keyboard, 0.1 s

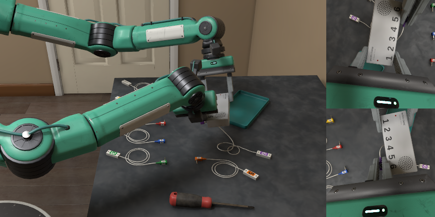R 100 639 927, 26 80 55, 97 -22 -14, 8. L 158 633 1010, 12 86 -50, -97 22 14, 60. Camera 739, -1 55 84, 100 1 0

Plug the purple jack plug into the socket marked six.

R> d1 x8 L> x10
